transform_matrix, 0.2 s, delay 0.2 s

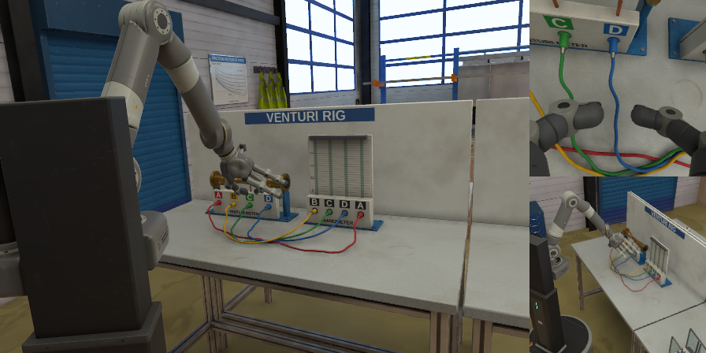R 564 -319 142, 43 -36 -83, -51 -85 11, 26, tips 0 -26 158, 30 124 157, 0 23 160, -30 125 157. Base. Camera -824 -316 479, 98 -4 -20, -5 -100 -6
matrix: 0.746 -0.510 0.429 0.564 -0.375 -0.853 -0.361 -0.319 0.550 0.108 -0.828 0.142; gripper: 0.026; thumb: 0.000 -0.026 0.158; index: 0.030 0.124 0.157; middle: 0.000 0.023 0.160; ring: -0.030 0.125 0.157
base: 0.000 0.000 0.000

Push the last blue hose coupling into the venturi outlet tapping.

matrix: 0.742 -0.510 0.434 0.537 -0.356 -0.850 -0.389 -0.302 0.568 0.134 -0.812 0.156; ring: -0.030 0.124 0.157
